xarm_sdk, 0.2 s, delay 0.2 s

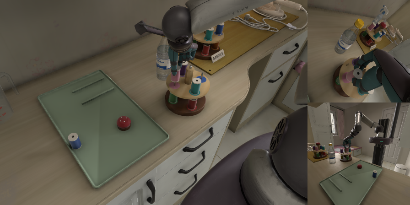R 492 -173 171, 0 0 -100, 57 -82 0, 21, tips 14 28 124, 24 62 126, 6 64 125, -10 43 56, -22 42 51. Base. Camera 80 247 613, 54 -43 -72, -61 -79 2
arm.set_servo_cartesian([492.4, -172.7, 171.0, 179.9, -0.1, 34.9])
arm.set_gripper_position(183)
arm.move_thumb(14.4, 27.6, 124.4)
arm.move_index(23.5, 62.5, 125.7)
arm.move_middle(6.5, 64.1, 124.9)
arm.move_ring(-10.1, 42.9, 56.2)
arm.move_little(-21.8, 41.6, 50.9)
base.move(0.0, 0.0, 0.0)

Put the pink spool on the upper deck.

arm.set_servo_cartesian([491.7, -172.6, 144.6, 179.9, -0.1, 34.9])
arm.set_gripper_position(50)
arm.move_thumb(16.4, 41.1, 120.8)
arm.move_index(21.8, 53.7, 122.9)
arm.move_middle(6.1, 59.5, 123.3)
arm.move_ring(-10.4, 42.4, 56.1)
arm.move_little(-21.2, 41.2, 51.0)
base.move(-0.2, 0.1, 0.0)
